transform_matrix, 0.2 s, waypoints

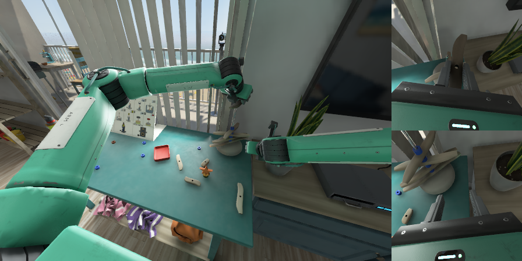R 652 -104 164, 71 9 -69, 13 -99 0, 52. L 750 -3 345, 66 -27 -70, -39 -92 -1, 24. Base. Head 17 36. Camera 166 25 600, 76 24 -61, 29 -96 -1
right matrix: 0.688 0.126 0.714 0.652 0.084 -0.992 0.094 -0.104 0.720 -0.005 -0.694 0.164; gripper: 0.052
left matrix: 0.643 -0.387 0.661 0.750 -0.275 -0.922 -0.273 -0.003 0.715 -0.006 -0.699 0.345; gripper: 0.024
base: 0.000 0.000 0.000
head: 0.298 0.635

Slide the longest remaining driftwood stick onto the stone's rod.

right matrix: 0.688 0.126 0.715 0.652 0.084 -0.992 0.093 -0.104 0.721 -0.004 -0.693 0.164
left matrix: 0.643 -0.387 0.661 0.767 -0.275 -0.922 -0.273 0.001 0.715 -0.006 -0.699 0.343; gripper: 0.000
